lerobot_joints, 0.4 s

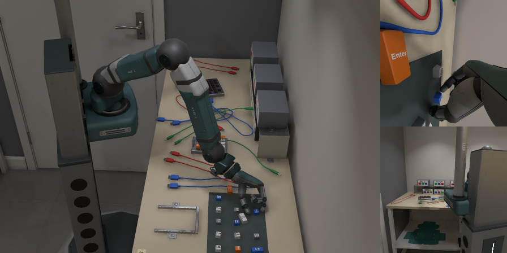R joints 47 50 111 -37 -61, 469 -464 15, -3 -73 -68, 100 -4 0, 20, tips 15 23 124, 15 71 125, 6 44 74. Torso joints 665. Base. Camera -10 -1475 1184, 19 78 -60, 97 -24 0
{"j1.pos": 46.6, "j2.pos": 49.7, "j3.pos": 110.6, "j4.pos": -37.4, "j5.pos": -60.8, "grip.pos": 20, "thumb_x.pos": 15.2, "thumb_y.pos": 23.0, "thumb_z.pos": 124.4, "index_x.pos": 15.4, "index_y.pos": 71.3, "index_z.pos": 125.3, "middle_x.pos": 6.3, "middle_y.pos": 43.7, "middle_z.pos": 74.2, "t1.pos": 664.9, "forward.pos": 0.0, "left.pos": 0.0, "turn_left.pos": 0.0}

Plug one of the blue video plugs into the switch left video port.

{"j1.pos": 46.6, "j2.pos": 50.0, "j3.pos": 109.7, "j4.pos": -36.7, "j5.pos": -60.7, "grip.pos": 21, "thumb_x.pos": 15.5, "thumb_y.pos": 22.5, "thumb_z.pos": 124.6, "index_x.pos": 15.4, "index_y.pos": 71.1, "index_z.pos": 125.2, "middle_x.pos": 6.2, "middle_y.pos": 44.1, "middle_z.pos": 73.6, "t1.pos": 664.8, "forward.pos": 0.0, "left.pos": 0.0, "turn_left.pos": 0.0}
